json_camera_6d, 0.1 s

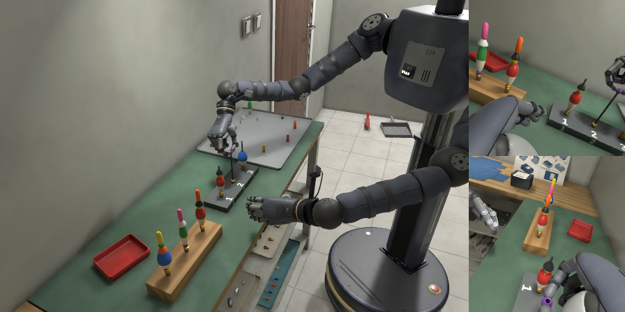R -11 -6 1141, 33 90 28, -60 43 -68, 2, tips 18 33 107, 19 57 109, 7 44 68, -10 42 60, -21 40 55. L 104 128 987, -6 1 100, 100 -6 7, 96, tips 15 12 123, 21 -106 124, 4 -106 125, -12 -107 122, -28 -104 102. Base. Camera 755, -5 -84 -54
{"right": {"position": [-0.011, -0.006, 1.141], "rotation": [0.731, -0.054, -0.680, -0.598, 0.428, -0.677], "gripper": 0.002, "thumb": [0.018, 0.033, 0.107], "index": [0.019, 0.057, 0.109], "middle": [0.007, 0.044, 0.068], "ring": [-0.010, 0.042, 0.060], "little": [-0.021, 0.040, 0.055]}, "left": {"position": [0.104, 0.128, 0.987], "rotation": [-0.056, -0.998, 0.002, 0.996, -0.056, 0.065], "gripper": 0.096, "thumb": [0.015, 0.012, 0.123], "index": [0.021, -0.106, 0.124], "middle": [0.004, -0.106, 0.125], "ring": [-0.012, -0.107, 0.122], "little": [-0.028, -0.104, 0.102]}, "base": [0.000, 0.000, 0.000]}

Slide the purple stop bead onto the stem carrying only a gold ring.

{"right": {"position": [-0.011, 0.001, 1.146], "rotation": [0.731, -0.053, -0.680, -0.599, 0.428, -0.677], "gripper": 0.000, "thumb": [0.018, 0.036, 0.105], "index": [0.019, 0.054, 0.107], "middle": [0.007, 0.044, 0.068], "ring": [-0.010, 0.042, 0.060], "little": [-0.021, 0.040, 0.054]}, "left": {"position": [0.104, 0.128, 0.987], "rotation": [-0.056, -0.998, 0.003, 0.996, -0.056, 0.065], "gripper": 0.096, "thumb": [0.015, 0.012, 0.123], "index": [0.021, -0.106, 0.124], "middle": [0.004, -0.106, 0.125], "ring": [-0.012, -0.107, 0.122], "little": [-0.028, -0.104, 0.102]}, "base": [0.000, 0.000, 0.000]}
